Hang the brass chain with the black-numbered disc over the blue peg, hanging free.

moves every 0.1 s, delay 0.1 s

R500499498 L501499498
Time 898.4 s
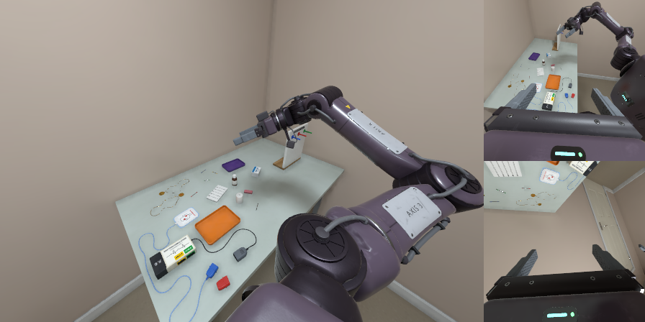C532 R497557377410544505485479403110e594553307 L417533280561549563572499431110e396537169

B499498503
B498492510
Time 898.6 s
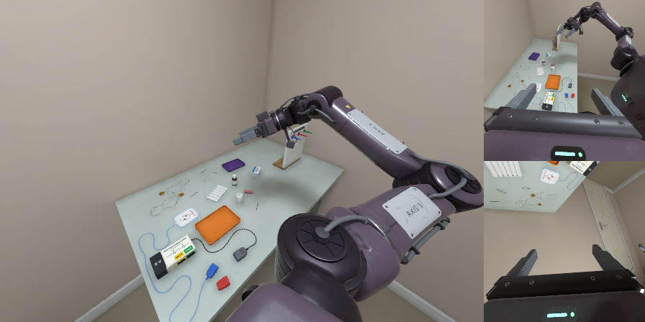C532 R497557377410544505485479403110e594553307 L417533280561549563572499431110e396537169

B497484519
R503500501 B495477529
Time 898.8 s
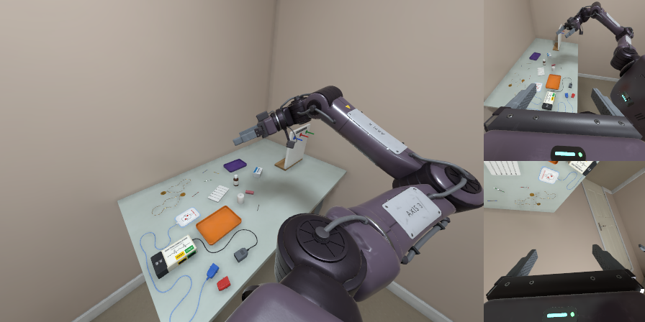C532 R498557377410544505484480403110e595553306 L417533280561548563572499431110e395537171

B494470538
B493463546
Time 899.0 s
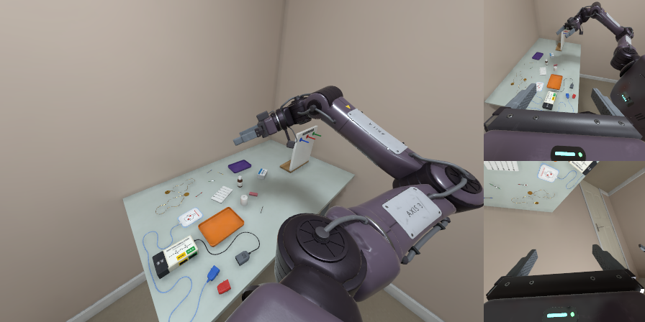C532 R498557377410544505484479403110e594553304 L417533280561549563572499431110e394537170

L501500500 B492456553
B491451560
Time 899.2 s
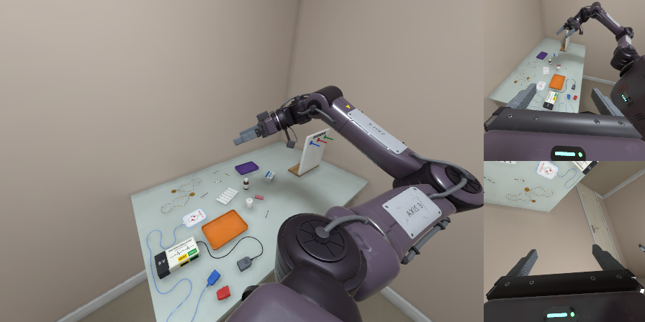C532 R498557377410544505484479403110e594553308 L417533280561549563572499431110e396537170

B491448565
B490445569
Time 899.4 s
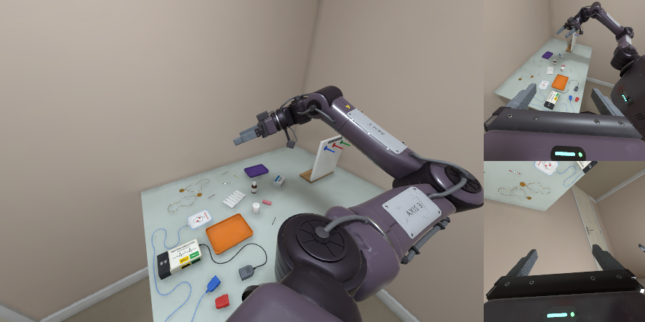C532 R498557377410544505485479403110e594553307 L417533280561549563572499431110e396537170

B490442571
B490441573
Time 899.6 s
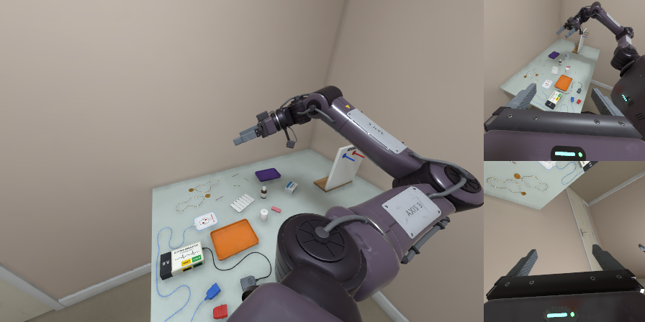C532 R497557378410544505485479403110e594553308 L417533280561549563572499431110e396537170

B490441574
B491442572
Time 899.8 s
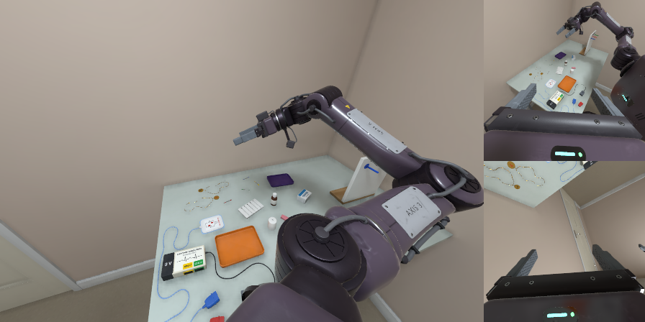C532 R497557378410544505485479403110e593553307 L416533280561549563572499431110e395537170

B491443569
B491446567
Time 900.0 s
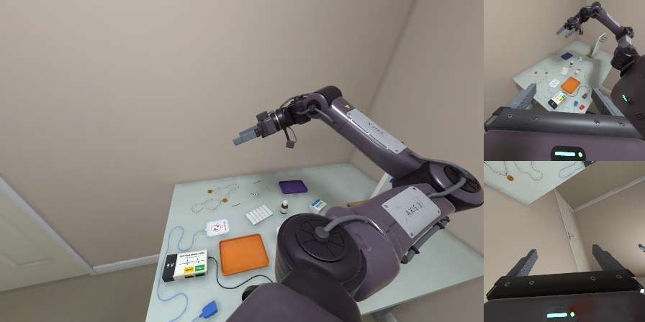C532 R497557377410544505485479403110e593553307 L416533280561549563572499431110e395537170

B491451562
B492456556
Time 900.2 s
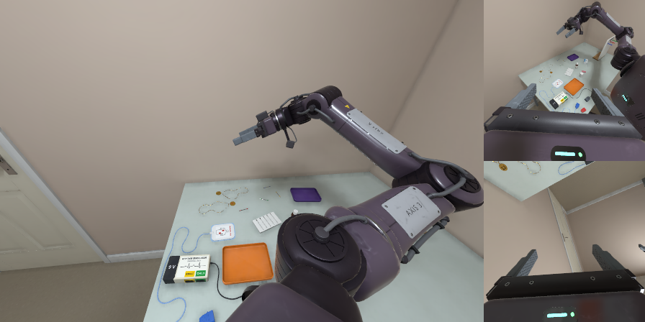C532 R497557377410544505485479403110e593553307 L416533279561549563572499431110e395537169

B492461548
B493467540
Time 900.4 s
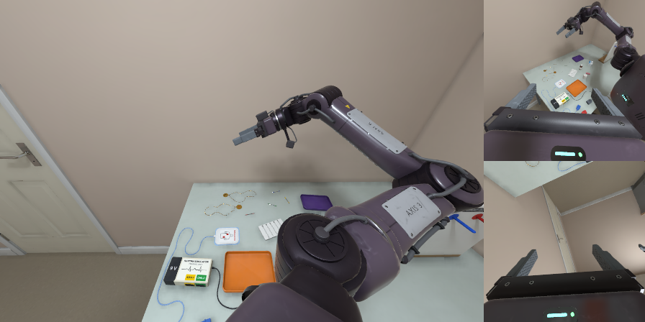C532 R497557377410544505485479403110e593553307 L416533279561549563572499431110e395537169

B495475532
B497482523
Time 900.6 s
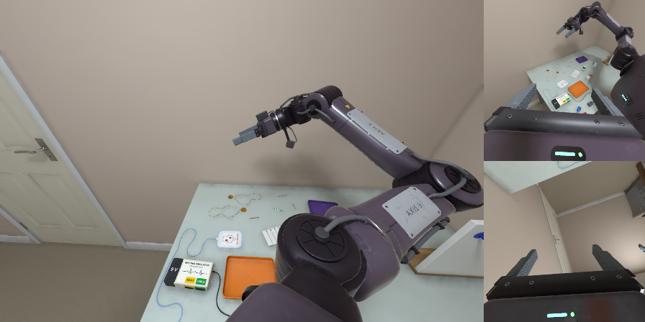C532 R497557377410544505485479403110e593553306 L416533279561549563572499431110e395537168

B498489513
hold
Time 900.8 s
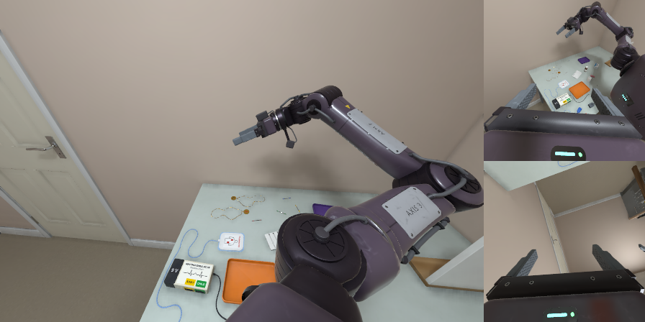C532 R497557377410544505485479403110e593553306 L416533279561549563572499431110e395537168

hold
R503503499501500498500 B500500500
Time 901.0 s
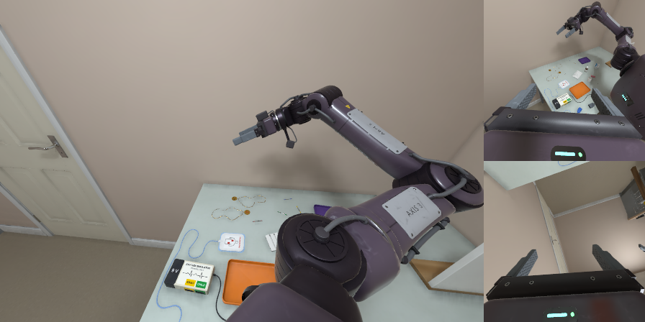C532 R497557377410544505485479403110e594553307 L416534279561549563572499431110e396537169

R506509503502500496489
R510518508503500493500
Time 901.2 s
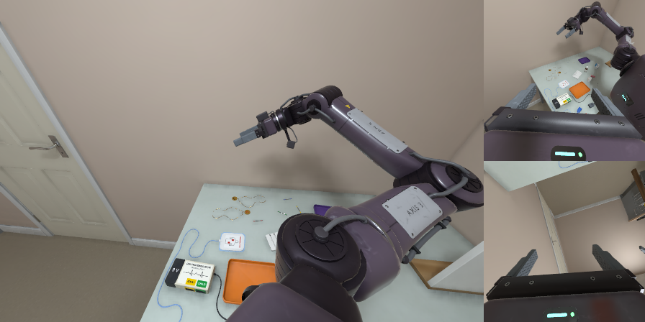C532 R499559378412547505484481403110e594551307 L417534279561549563572499431110e396537170

R514527511505501489477
R516534513507501486500
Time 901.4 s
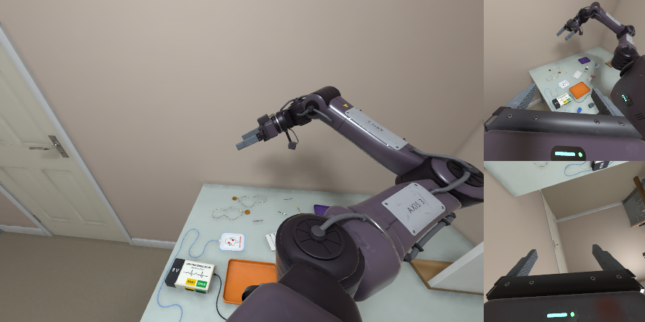C532 R501565381416554508482486403110e593548306 L417533280561549563572499431110e396537169

R518537513507500484466
R518540513507500484500
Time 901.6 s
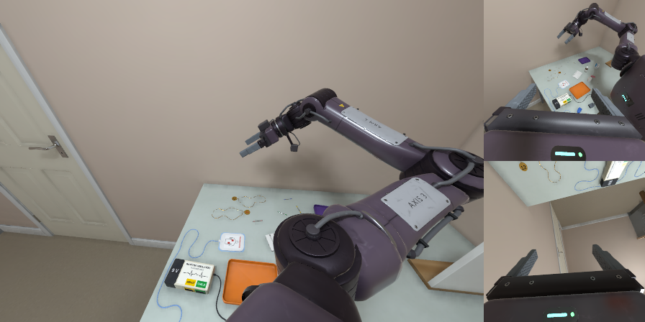C532 R506576385425565512481495402104e593543307 L417533279561549563572499431110e396537169

R518542514508500484460e494488506
R518543514508500483467e494490508
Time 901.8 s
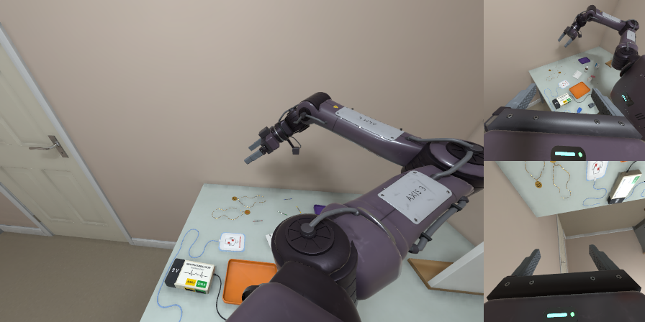C532 R509583388431571515481501402083e592540308 L417533280561549563572499431110e396537169

R517543513508500483470e493491509
R516544512508499484500
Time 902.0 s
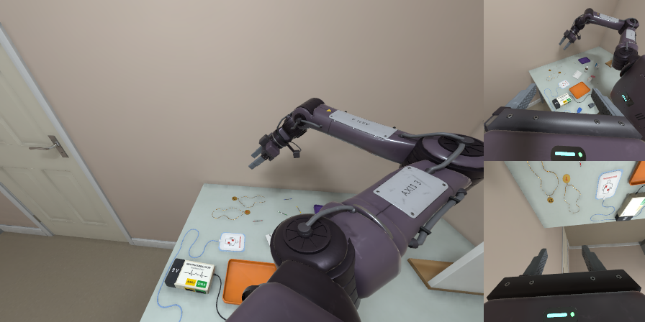C532 R513594391441579519482510402054e590538309 L417534280561549563572499431110e396537169

R516545511508499484486
R515545511508500484500
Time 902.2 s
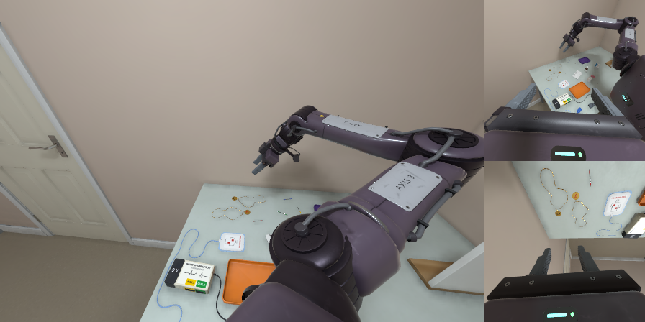C532 R517604394451584523484517403040e588537311 L417533279561549563572499431110e396537169

R514545511506499484489
R514546511503498484500e486503524
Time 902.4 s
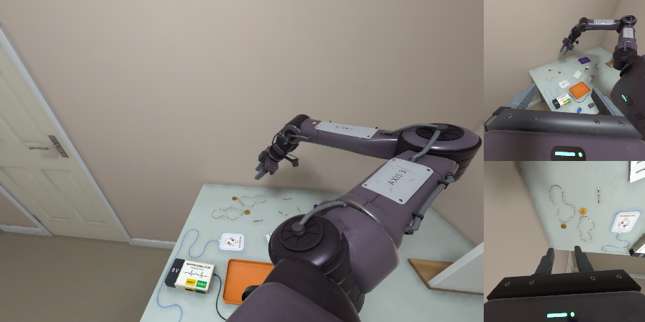C532 R520614396461588526488524404029e586536315 L417533279561549563572499431110e396537169

R513546510500498485495e483508528
R511546509496498486500e478512532
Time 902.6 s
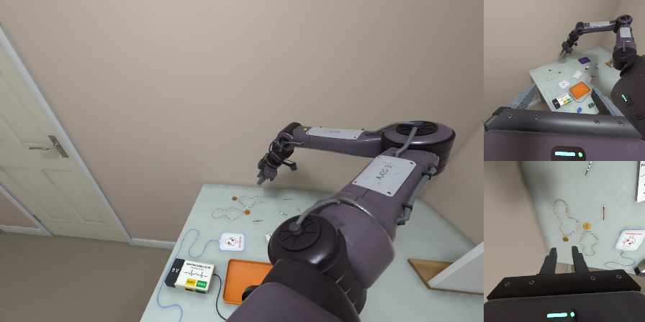C532 R523625399471592526492525403024e583538321 L417534280561549563572499431110e396537169

R511546508493497486500e473518536
R510546509491496487500e469525537
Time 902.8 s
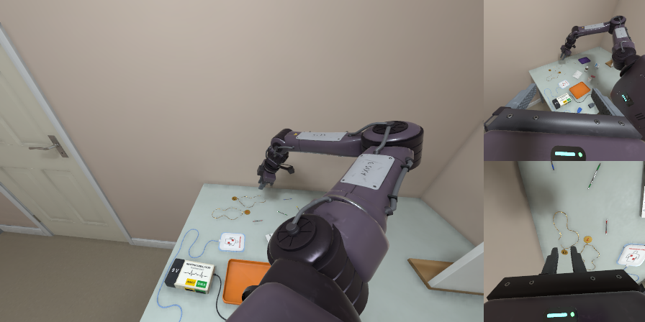C532 R525636401481596520497520402024e577541329 L417533279561549563572499431110e396537169

R510546508489495488500e467533535
R509542506490495489500
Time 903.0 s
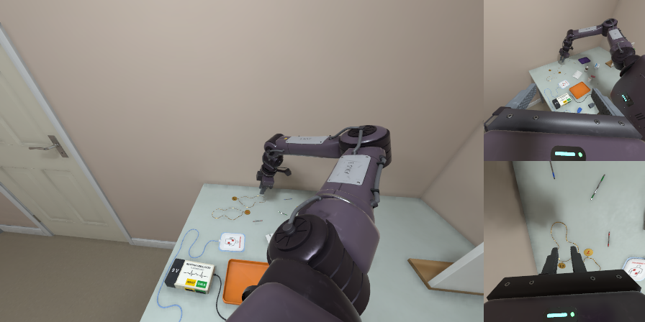C532 R528649404491599508504509400024e570548336 L417533279561549563572499431110e396537169

R507535504492495491500
R505525502494496493500
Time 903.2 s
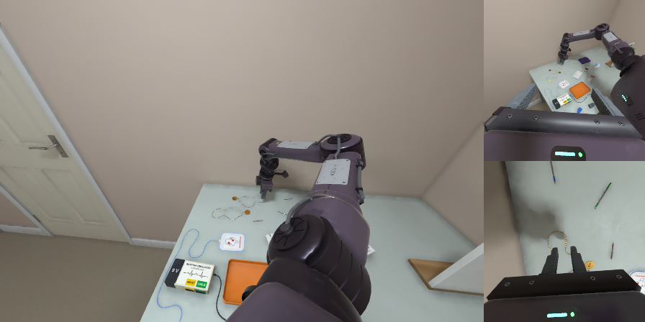C532 R529655404496600503507504400024e564555341 L417533279561549563572499431110e396537169

R503514500497498496500
R502506499499499498500
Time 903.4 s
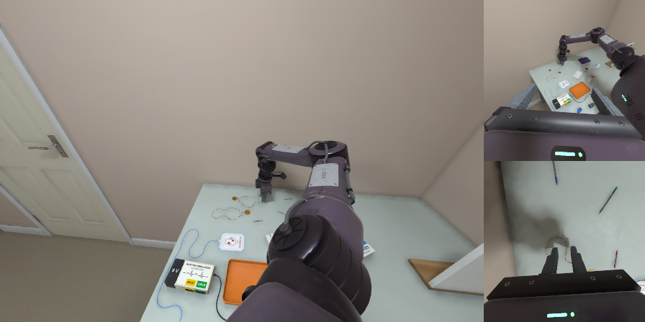C532 R530659405500600500509500400024e561560343 L417533279561549563572499431110e396537168

hold
hold
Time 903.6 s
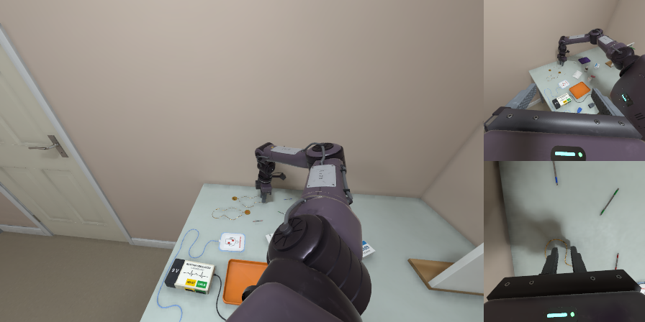C532 R530659405500600500509500400024e560560343 L417533279561549563572499431110e396537169

hold
hold
hold
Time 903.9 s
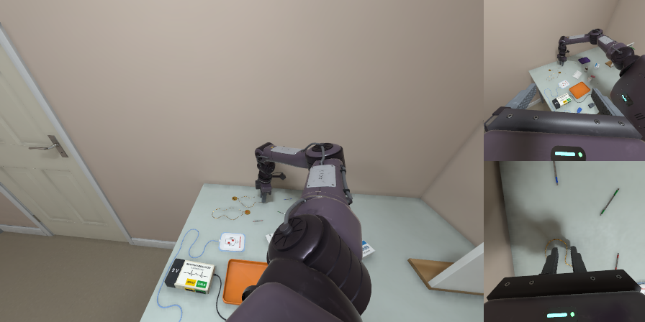C532 R530659405500600500509500400024e560560343 L417533279561549563572499431110e396537169

R500498498
R500497497
hold
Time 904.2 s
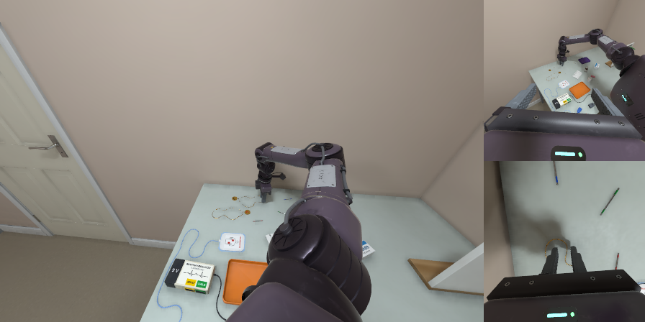C532 R530659405500600500509500400024e560560343 L417533279561549563572499431110e396537169

hold
hold
